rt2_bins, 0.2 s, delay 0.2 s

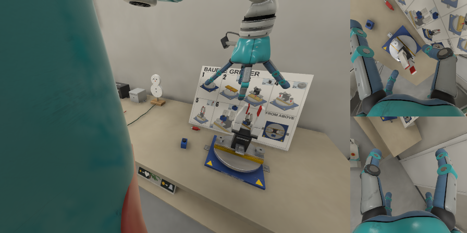R 330 -370 431, 57 50 -66, 73 -67 13, 126, tips 0 -73 123, 72 0 123, 0 72 123, -72 0 123. L 451 263 257, 20 5 -98, 78 59 19, 74, tips 0 44 123, 96 0 109, 0 -43 123, -97 0 108. Base. Head 60 33. Camera 121 77 371, 42 72 -54, 86 -51 0

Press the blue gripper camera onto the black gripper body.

0 128 128 128 128 128 128 0 128 128 128 128 128 128 128 128 128 128 128 128 102 153 100 128 133 137 105 128 128 128 128 128 128 128 128 128 128 128 128 128 128 128 128 128
